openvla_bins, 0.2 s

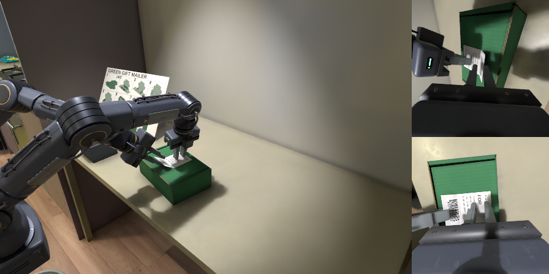R -94 62 982, -17 70 69, 80 -32 51, 18. L -157 74 929, 57 43 70, -55 83 -5, 14. Base. Camera 599, -2 -89 -46

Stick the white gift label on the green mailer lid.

125 118 119 128 128 128 41 113 119 119 121 124 136 33 128 128 128
